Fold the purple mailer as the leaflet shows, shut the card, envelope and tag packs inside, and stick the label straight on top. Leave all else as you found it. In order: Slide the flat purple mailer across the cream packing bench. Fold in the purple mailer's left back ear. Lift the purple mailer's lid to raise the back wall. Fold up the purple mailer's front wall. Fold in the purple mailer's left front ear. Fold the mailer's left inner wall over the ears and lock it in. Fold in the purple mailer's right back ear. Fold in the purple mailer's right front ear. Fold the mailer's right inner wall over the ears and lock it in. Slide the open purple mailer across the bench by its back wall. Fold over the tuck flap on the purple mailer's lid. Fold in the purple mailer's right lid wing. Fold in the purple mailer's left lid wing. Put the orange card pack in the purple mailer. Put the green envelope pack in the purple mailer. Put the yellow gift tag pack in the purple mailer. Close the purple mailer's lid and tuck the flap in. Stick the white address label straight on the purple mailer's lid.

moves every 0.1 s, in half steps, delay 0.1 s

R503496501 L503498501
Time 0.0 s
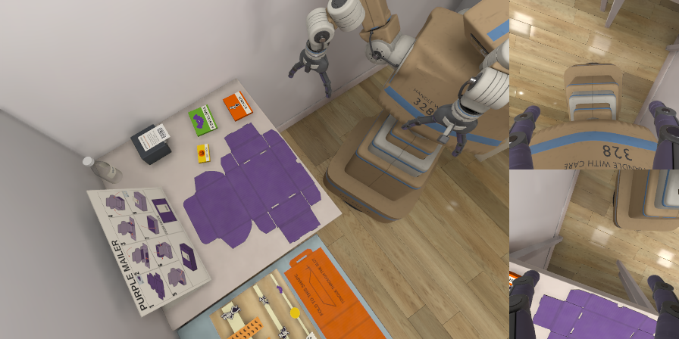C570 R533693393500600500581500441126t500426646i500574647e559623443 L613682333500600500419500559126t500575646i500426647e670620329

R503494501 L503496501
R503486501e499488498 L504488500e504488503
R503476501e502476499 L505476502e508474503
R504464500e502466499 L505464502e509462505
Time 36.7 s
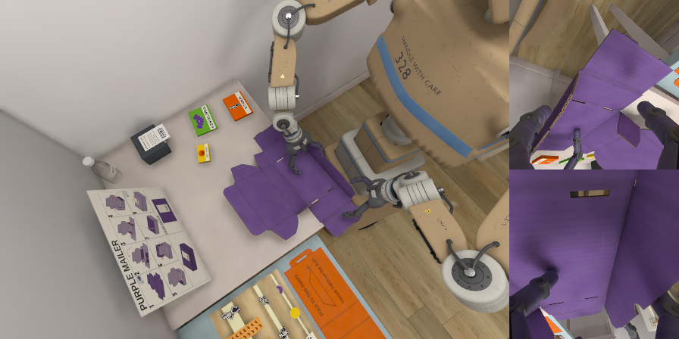C570 R534732336542584466581481556087t500448646i500552647e514641405 L563724300449586510468491406105t500561646i500440647e594639240

Rt500501500i500496500 L455500475
Rt500508501i500491500 L444496493500500500500
Rt500512501i500487500 L442496512499498498500
Rt500509501i500491500 L447494527499498494500i500503501
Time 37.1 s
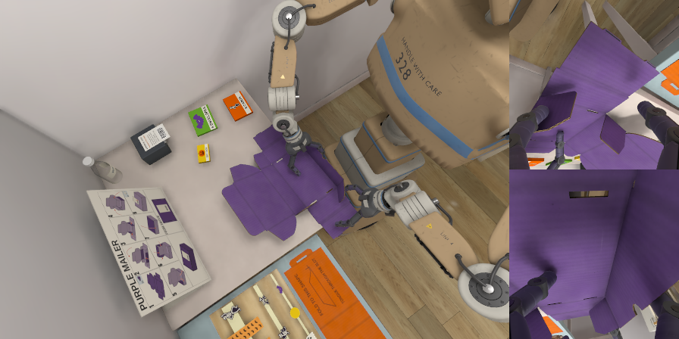C570 R534732335542584466581482555086t500447646i500550647e514641405 L555726295448585508470491405108t500561646i500437646e598640237

Rt500509500i500494500 L453494542498498490500i500503501
Rt500507500i500498500 L467494551498500486500i500502501
Rt500505500i500499500 L480496560497500484500
Ri500500501 L491496551497498488500i500498500e444484564
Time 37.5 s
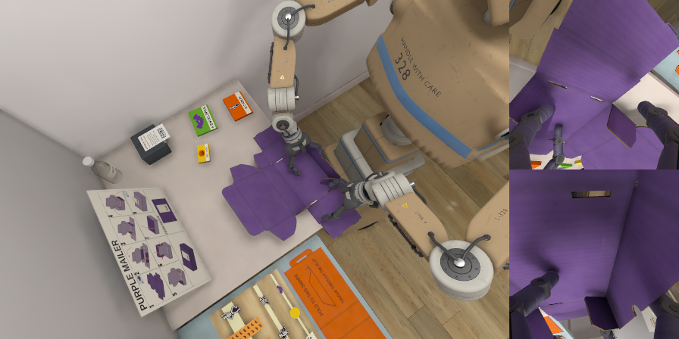C570 R533732335542584466581482555080t500450646i500546647e514641405 L546725301454589507470492405103t500561646i500442647e584636248

Rt500504501i500500501 L499496527497498495500i500497499
Rt500504501 Li500497499
Rt500503501i500499500 L503498501i500497499
Li500497499
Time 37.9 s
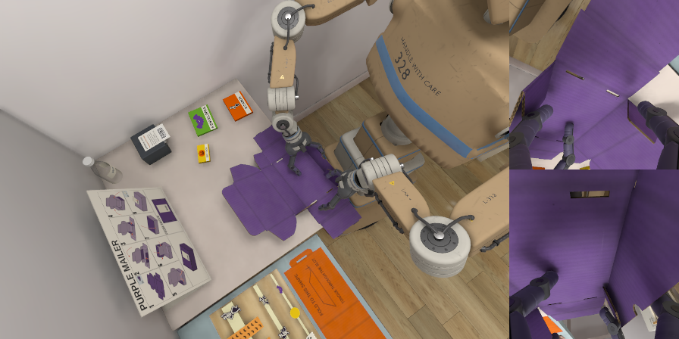C570 R534732335542584466581482556085t500448645i500550647e514641405 L545725308459591506470492405103t500561646i500441647e577634256

Li500497499
Ri500498500 Li500497499
L502498504i500497499
hold
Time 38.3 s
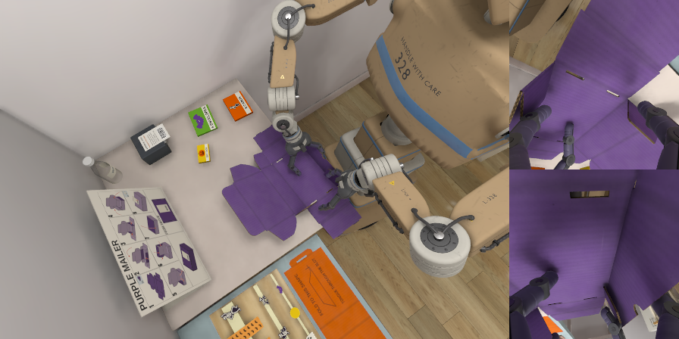C570 R534732335542584466581482555086t500448646i500551647e514641405 L544725308459591506470492405105t500561646i500440647e577634256

hold
hold
L507498468502502508500
L515498438503502516500
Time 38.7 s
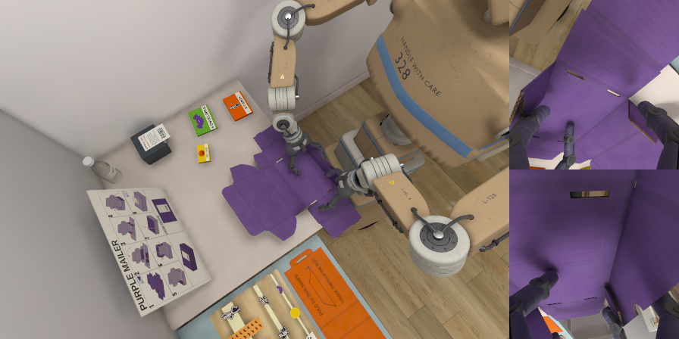C570 R534732335542584466581482555086t500448646i500552646e514641405 L544725308459591506470492405106t500561646i500438646e577634256

L529500431502502519500
L542500443500504518500i500501501
L548498460495510518500
L550496474490516520500
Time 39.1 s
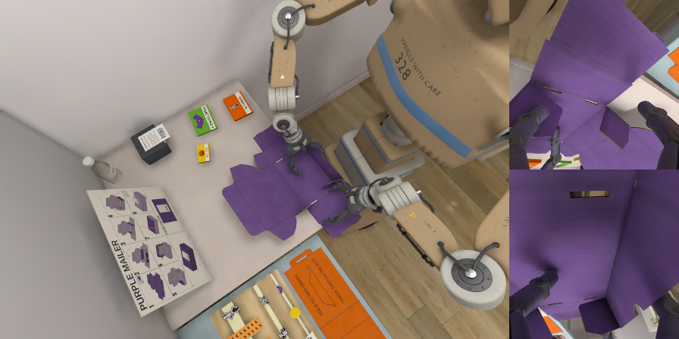C570 R534732335542584466581482555086t500448646i500552646e514641405 L549725296449586508469490405107t500561646i500438646e593638240

L545496488485520520500i500501500
L536496492485522520500
L532494494485522520500
L535494490482522524500
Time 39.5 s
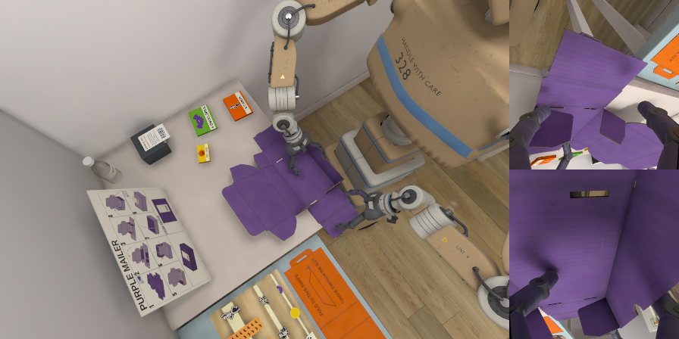C570 R534732335542584466581482555086t500448646i500551646e514641405 L558725292439579508459478411106t500561646i500439647e615647231

L536494487481524526500e601558508
L537494485480524527500e588540509
L534498488480524527500
L529506491481524526500
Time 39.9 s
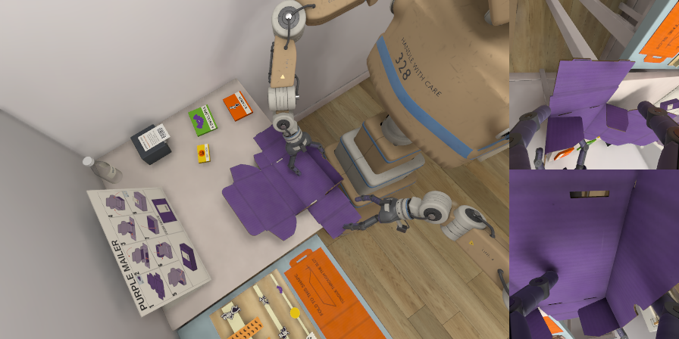C570 R534732335542584466581482555086t500448646i500551646e514641405 L566724289429570509450460423106t500561646i500439647e635657231

L523520493484520523500
L515536495486518518500
L504546494489514514500
L491544491492510511500
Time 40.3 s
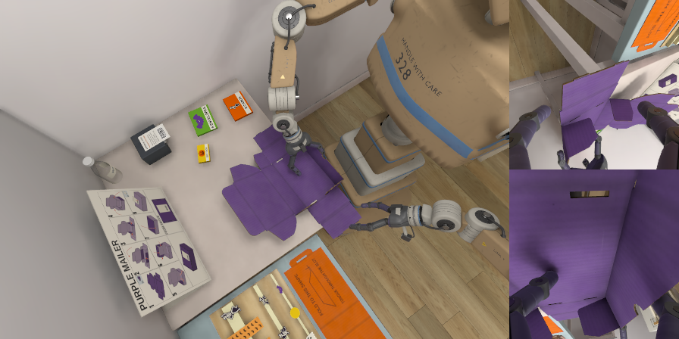C570 R534732335542584466581482555086t500448646i500551646e514641405 L571728287421560513447444436106t500561646i500439647e642660233

L481532487
L472516482498502501500
L472498478502498499500
L478480477508494498500
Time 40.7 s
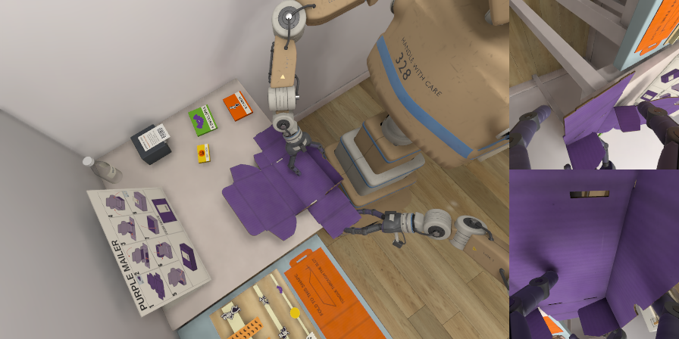C570 R534732335542584466581482555086t500449646i500551646e514641405 L567735284418556514447439441106t500561646i500439647e640662234

L487464482516490497500
L495452485524486495500
L496446491530486493500
L490450498531494490500
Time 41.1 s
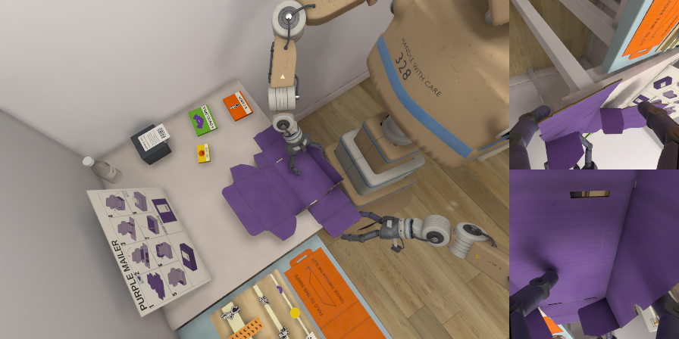C570 R534732335542584466581482555086t500449646i500551646e514641405 L564729279419556515450447431106t500561646i500438646e641655231

L479458503529504486500
L467464505530512484500i500503501
L456470505529518482500i500504501e473452484
L451480503528520480500i500504501
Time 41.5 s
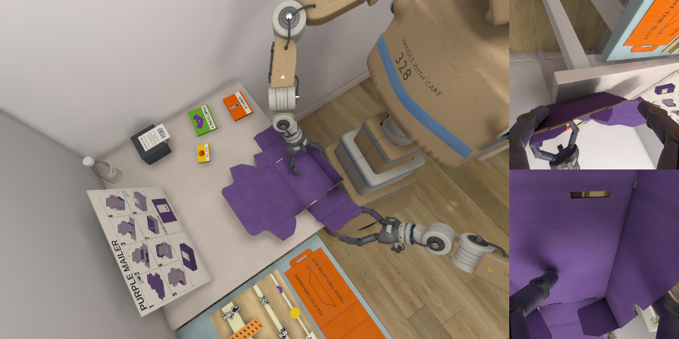C570 R534732335542584466581482555086t500448646i500551646e514641405 L560721279424559528446468422108t500561646i500437646e643645227

L444488502528520480500
L437494503527518483500i500503501
L438504509525516484500
L441516516524516484500
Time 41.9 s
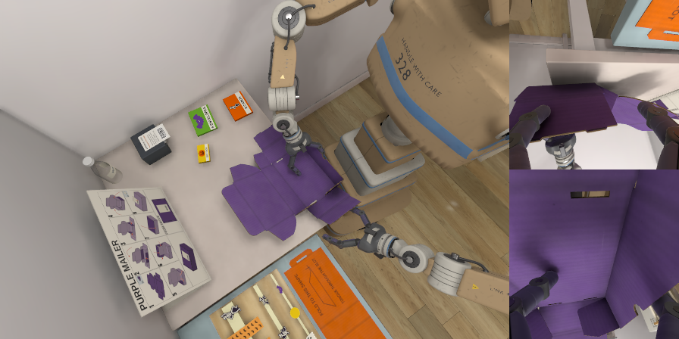C570 R534732335542584466581482555086t500449646i500551646e514641405 L549719280437560549433491426106t500561646i500439647e632641226

L453526522520514486500i500502500
L463536530518512487500
L477540535517510490500
L491544542515510491500
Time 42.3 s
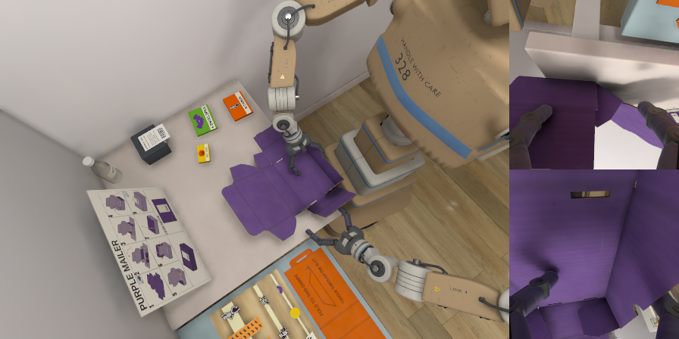C570 R534732335542584466581482555086t500449646i500551646e514641405 L539724284450557565425509434104t500561646i500441647e617646230

L499536536510506493500
L501518522i500499500
L500504509500500500500
Li500498500
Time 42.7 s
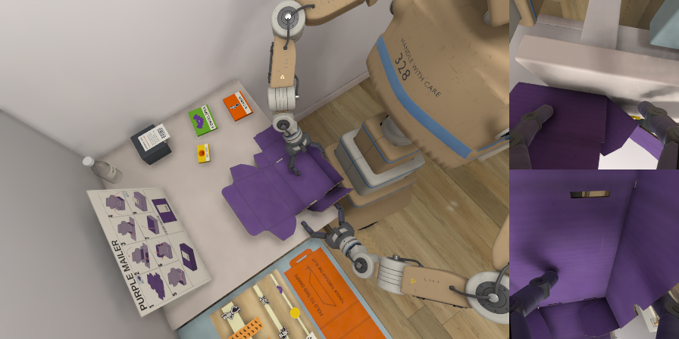C570 R534732335542584466581482555086t500449646i500551646e514641405 L538731291456554572423519439103t500561646i500442647e610652234

L502498504
L497498508498504501500i500497500
L487500515499518503500
L479500521499530503500
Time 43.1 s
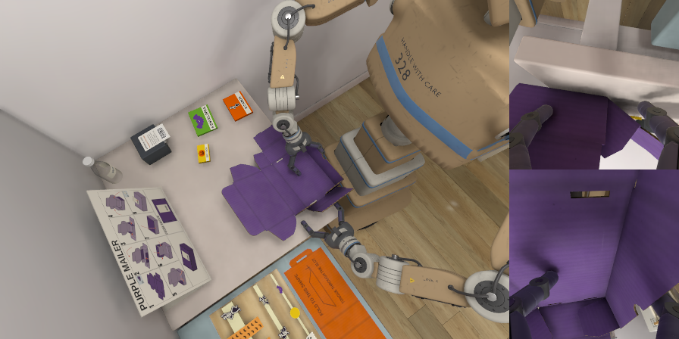C570 R534732335542584466581482555086t500448646i500551646e514641405 L538732291457553573422518441104t500561646i500441647e609652235

L477498522499534503500
L483492521497530504500i500499500
L494486520497522508500
Ri500498500 L508480521498516510500
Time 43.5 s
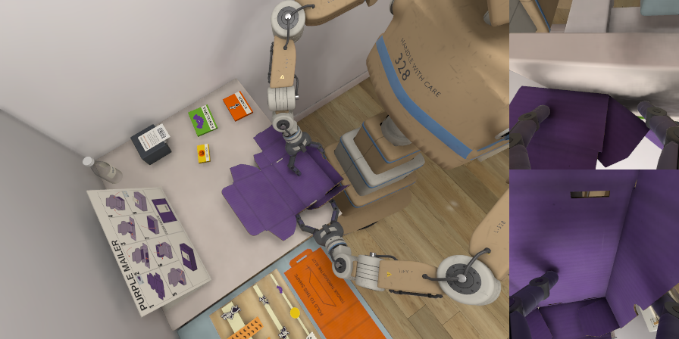C570 R534732335542584466581482555086t500449646i500551646e514641405 L534732295474553581410517460107t500561646i500438647e597653242

R507512506t500502500 L519474522501510506500
R504512505t500504501i500494501 L524468522505504502500i500501500
R504512505t500512501i500481500 L523466520514500493500
R504512505t500520499i500469497 L519466517521498488500
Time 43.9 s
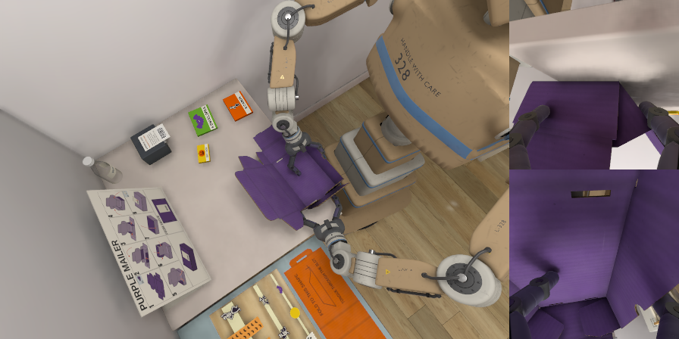C570 R533732335542584466581482555085t500450645i500552646e514641405 L537728298478551583406513467108t500562646i500438647e597650241

Rt500520499i500469497 L518468514525494484500
R504512505t500515499i500477497 L512470512526492481500t500496500i500502500
Rt500505500i500483498 L509474509528488480500
Rt500498501i500490499 L505482506523488483500t500494501
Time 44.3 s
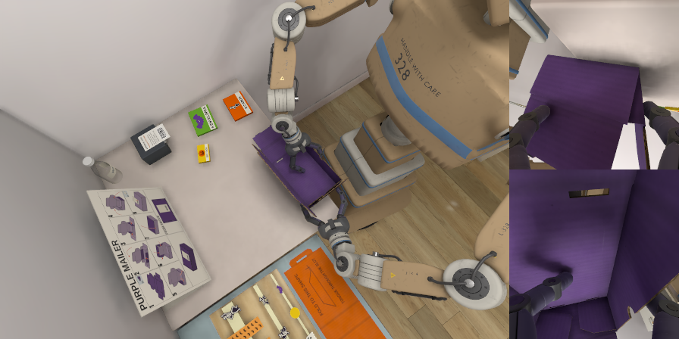C570 R534733335544584467581480556055t500468644i500540646e514642404 L540722301480539590410530468111t500565645i500438646e600652239

Rt500495501i500494499 L504488505t500493501
Rt500493502i500496500 Lt500492501i500501500
Rt500492502i500497500 Lt500491501
Rt500491502i500497500 Lt500490502
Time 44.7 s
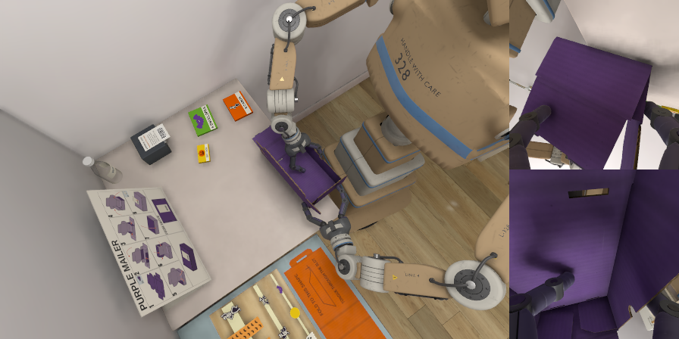C570 R534733335544584467580479556057t500469644i500542646e515642404 L540719301478532592415540466109t500565645i500440646e602655240

Ri500496500
Rt500490501i500497500 Lt500491502
hold
Rt500490502i500497500 Lt500492501
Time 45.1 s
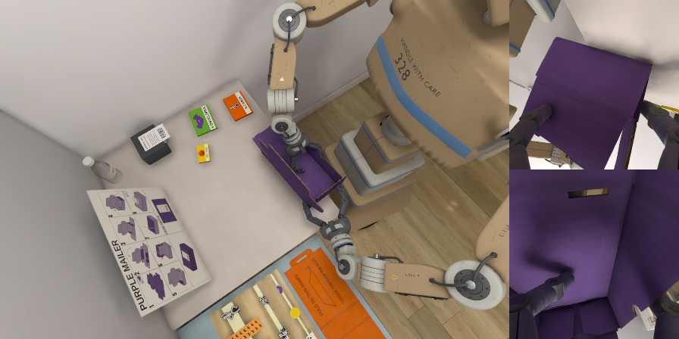C570 R534733335544584467580479556060t500468644i500545646e515642404 L540719301478531592415540466106t500562646i500440646e602655240

hold
Rt500490502i500497500 L505498506500498500500t500492501i500500501
L511498510500494500500
L512496512i500500501
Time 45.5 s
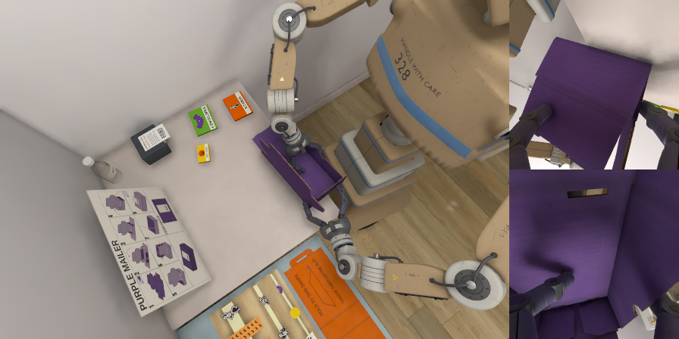C570 R534733335544584467580479556060t500468644i500545646e515642404 L540720301478531592415540466105t500561646i500440646e603655239

L509494509499496503500
L505496506
Ri500497500 L504496505
hold
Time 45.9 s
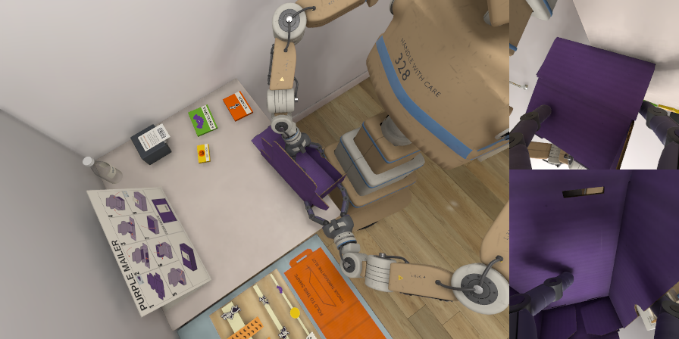C570 R534733335544584467580479556061t500468644i500545646e515642404 L541719302475531591416540463105t500561646i500439647e606655238

hold
R498508501t500488502i500498501 Lt500494501i500500499
Rt500487502i500500501
Rt500486502
Rt500484502i500499500
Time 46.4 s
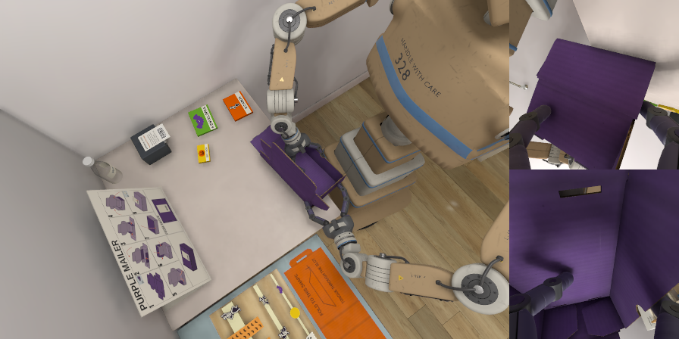C570 R533733335544584467580479556063t500467645i500547647e515642404 L541719302475531591416540463105t500561646i500439646e606655238

Rt500482502
Rt500479501
Rt500477501i500498500
Rt500476501i500498500
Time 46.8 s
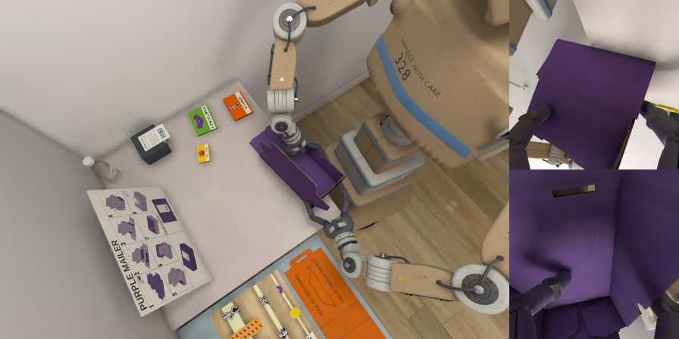C570 R533732335544584467580480556066t500464645i500547647e515642404 L541719302474532591416540463106t500561646i500439646e606655238

Rt500477500 Li500501501
Rt500476500i500498500
Rt500476499
Rt500476499i500497500
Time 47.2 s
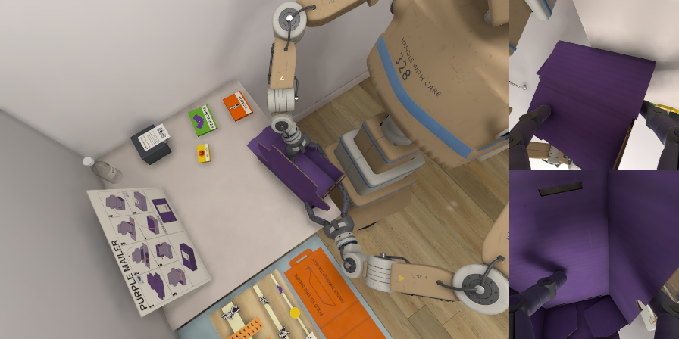C570 R533732335543584467581480556073t500457646i500546647e514641404 L541719302474532591416540462105t500561646i500439647e606655238

Rt500489500i500494500
Rt500503501i500486499 Lt500495502
Rt500513500i500475497
R501514502t500522497i500464492
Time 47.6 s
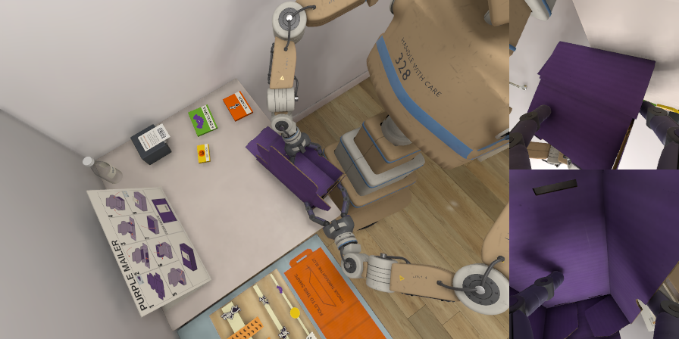C570 R533732335543584466581481556069t500456645i500542646e514641404 L541719302474532591416540462106t500561646i500439647e606655238

R502514504t500515499i500473495 Li500501500
R499512503t500514498i500476495 Lt500495501
Rt500502501i500487499 Lt500494500
Rt500497501i500492500 Lt500494500
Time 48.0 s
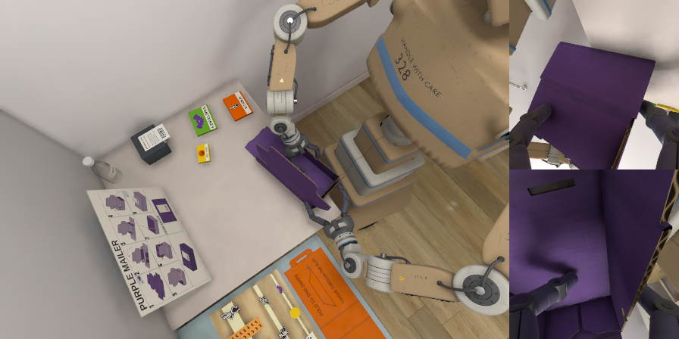C570 R533733335544584468580479556040t500474644i500530645e515642403 L541719302474532591416539462106t500561647i500440647e606655238

R497506499t500493502i500495500
Rt500492502i500496500
Rt500490502i500497500
Rt500489502i500497500
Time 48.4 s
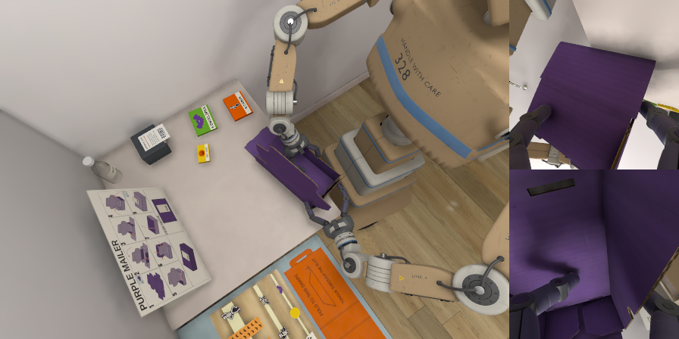C570 R533733335545584468580478556043t500475643i500534646e515642402 L541719302474532591416539463105t500561646i500439647e606655238

Ri500497500
Rt500488503
Ri500496500
Ri500496500
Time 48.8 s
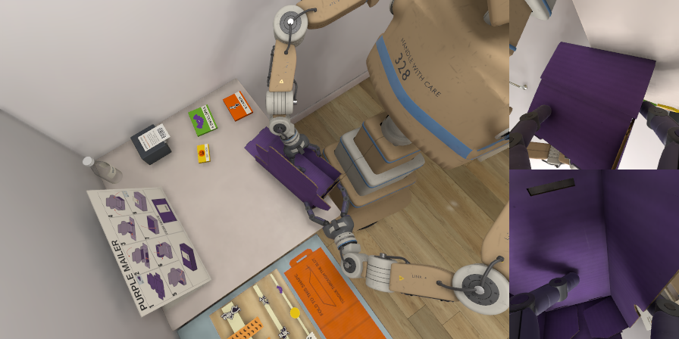C570 R533733335545584468580479556046t500474643i500537646e515642402 L541719302474532591416539463106t500561646i500440647e606655238

Li500500499
hold
R498506501503502496500
R497506499505502491500i500496500
R497506499507502488500 Li500500501
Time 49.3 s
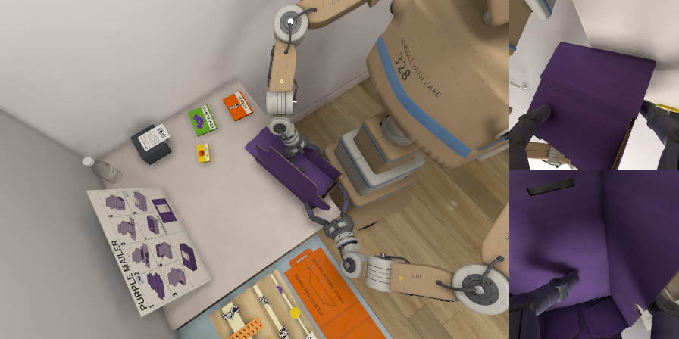C570 R533733335545583468580478556047t500475643i500538647e515642402 L541719302474532591416539463106t500562646i500440646e606655238

R498506501508502485500
R498506501507502488500t500487503
R501506502
hold
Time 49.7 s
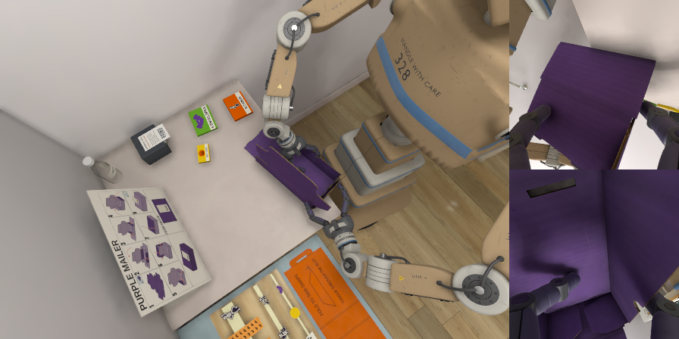C570 R532733334552581471578469554047t500476643i500539647e517643398 L541719302474532591416539463106t500562646i500439647e606655238

hold
R501506502505502491500
R501506502508506483500
R501504502510508480500
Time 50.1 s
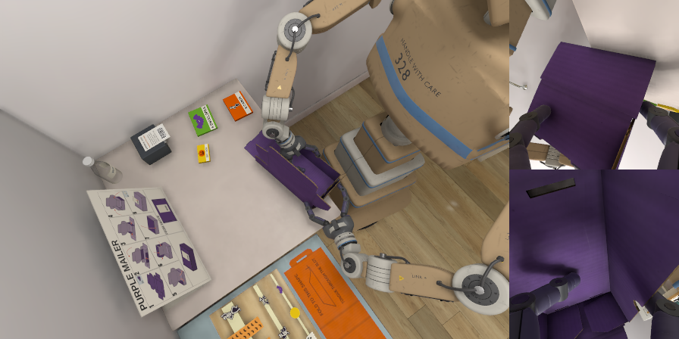C570 R532733334553580472578467554047t500476643i500539647e518643397 L541719302474532591416539463106t500562646i500439647e606655238

R501504502510508480500
hold
Lt500493502
hold
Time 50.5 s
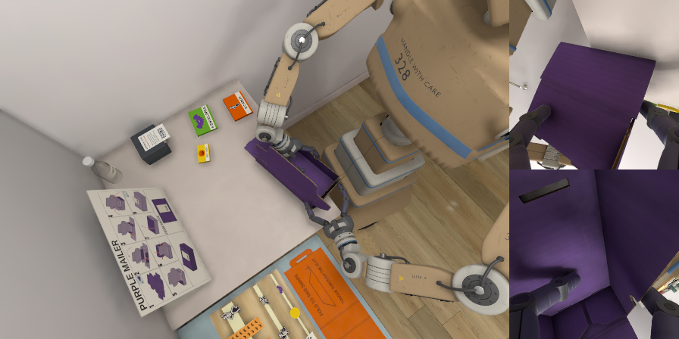C570 R531732334560575473576456549047t500476643i500540648e521646391 L541719302474532591416539463106t500562646i500439647e606655238

hold
R504506505505506491500 L505498511499486498500t500493501
R504504503507508486500 L507498514498472496500i500501500e542502482
R504504503506506489500 L507496514496464497500
L506498513495462498500
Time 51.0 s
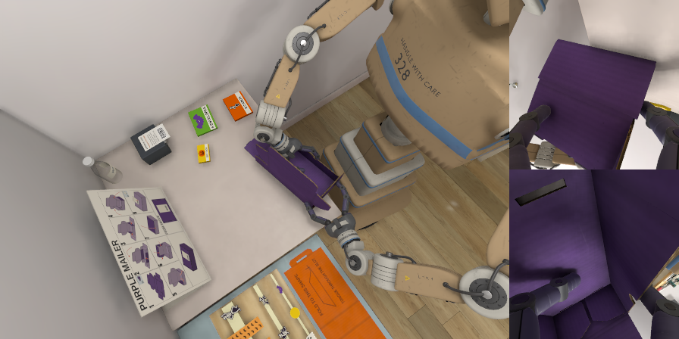C570 R531732333563573473575452546048t500476643i500540648e523647390 L541719303466533588421540454105t500561647i500439647e610655236

L504500514491464500500
L503502516485466501500t500495500
L501504517477474502500
L501508517469480506500t500497500
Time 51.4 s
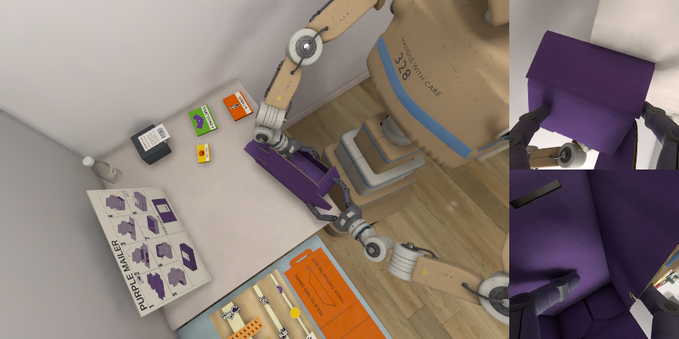C570 R531732333564572473575451546048t500476643i500541648e524648389 L541720304445538575434536434103t500559647i500439646e619656233

L504510514465490505500
L507512510466498503500
L507508506476502500500t500498500
hold
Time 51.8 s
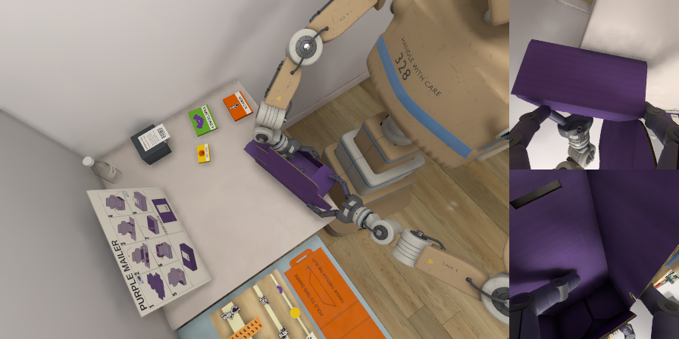C570 R531732333564572472574451546048t500476643i500541648e524648389 L540722306438550561439519423103t500559646i500440646e619656233

hold
hold
L503508501486494489500i500499500
L501510497478488477500t500498501
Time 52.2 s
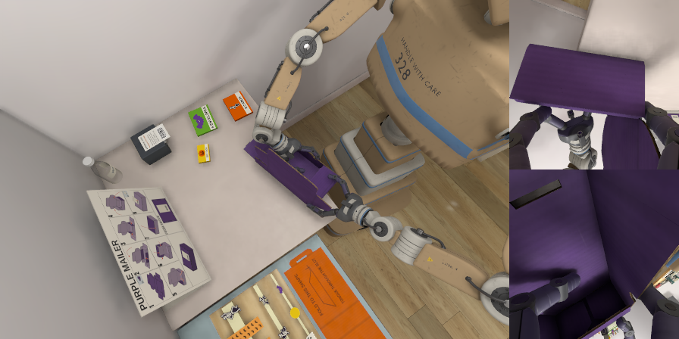C570 R531732333564572472574451546048t500476643i500541648e524648389 L540722306439552559439517423104t500561646i500440647e619655233

L500512496473486471500
L499516494472486469500i500503502
L499518494473482471500i500507503
L498510490476478473500t500498500i500508503
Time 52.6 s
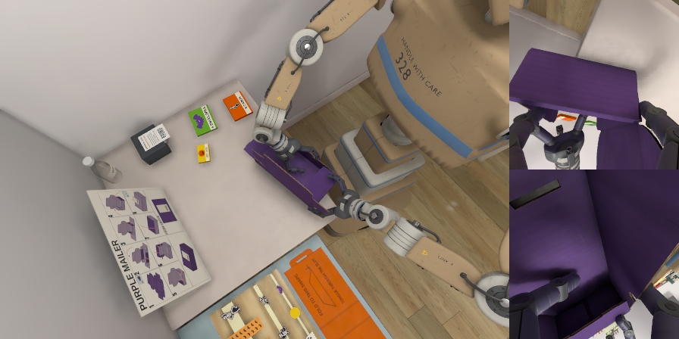C570 R531732333564572472574451546049t500476643i500541648e524648389 L540724305447571547449517416111t500561646i500433645e611651234

L499508489479474474500i500508503
L499506489480472476500t500495500i500516503e433476531
L504506489483470477500t500486501i500529503
L506504490485468478500t500483501i500535503
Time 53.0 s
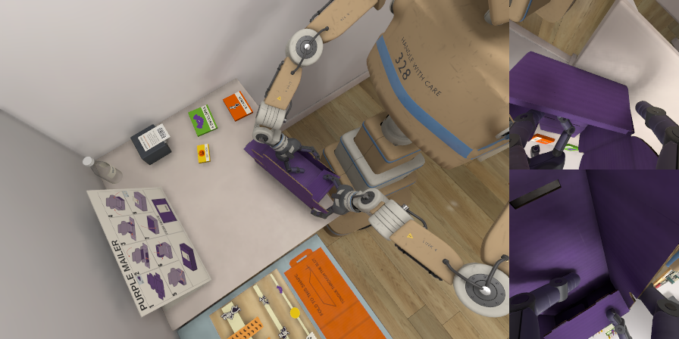C570 R531732333564572472575451546049t500475643i500541648e524648389 L539726303455585529467515407108t500558647i500433646e599647239

L512504492490466478500t500479499i500541499
L513504494492466479500t500487499i500527498
L514504496493464481500t500517498i500484497
R506506508 L514504498493464481500t500518499i500480497
